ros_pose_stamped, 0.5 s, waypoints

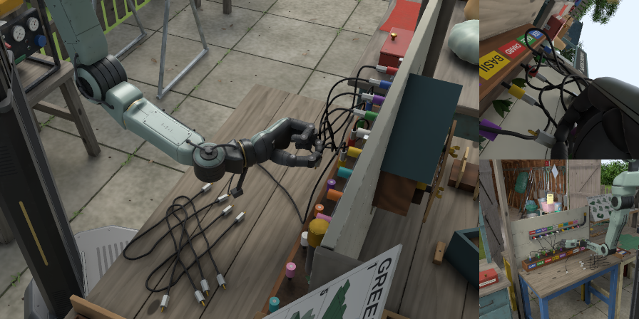R 600 -394 201, 82 -58 0, 57 81 9, 0, tips 21 43 129, 26 62 131, 8 52 85, -13 49 75. Base. Camera 163 -1175 980, 21 70 -68, 96 -29 0
pose: {position: {x: 0.5995, y: -0.3938, z: 0.2009}, orientation: {x: 0.245, y: 0.665, z: -0.182, w: 0.682}}
gripper: {position: 0.0000}
thumb: {thumb_x: 0.0215, thumb_y: 0.0433, thumb_z: 0.1291}
index: {index_x: 0.0259, index_y: 0.0621, index_z: 0.1313}
middle: {middle_x: 0.0082, middle_y: 0.0521, middle_z: 0.0855}
ring: {ring_x: -0.0134, ring_y: 0.0495, ring_z: 0.0752}
base: {forward: 0.0000, left: 0.0000, turn_left: 0.000}

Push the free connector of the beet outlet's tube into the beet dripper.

pose: {position: {x: 0.6321, y: -0.4222, z: 0.1847}, orientation: {x: 0.269, y: 0.607, z: -0.234, w: 0.710}}
thumb: {thumb_x: 0.0224, thumb_y: 0.0494, thumb_z: 0.1270}
index: {index_x: 0.0264, index_y: 0.0567, index_z: 0.1281}
middle: {middle_x: 0.0082, middle_y: 0.0522, middle_z: 0.0851}
ring: {ring_x: -0.0134, ring_y: 0.0490, ring_z: 0.0758}
